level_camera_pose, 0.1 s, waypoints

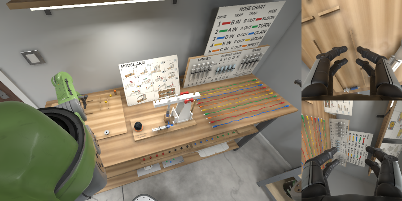R 538 277 385, -26 34 90, -22 -93 29, 70, tips 18 -43 146, 18 43 146, -18 43 147, -18 -44 146. L -468 717 551, 0 100 0, -3 0 -100, 22, tips 18 19 147, 18 -19 147, -18 -18 146, -18 19 147. Base. Head 29 49. Camera 775, 0 75 66, 100 0 0
R634569346474534590478407529070t500500500i500500500m500500500r500500500 L383679388500600500497500400022t500500500i500500500m500500500r500500500 B500500500 E500500

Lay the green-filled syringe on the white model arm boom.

R635569346474534590478407529070t501501500i500501500 L383679388501600500497500400022t500499499m500499500 B508505536 E501500
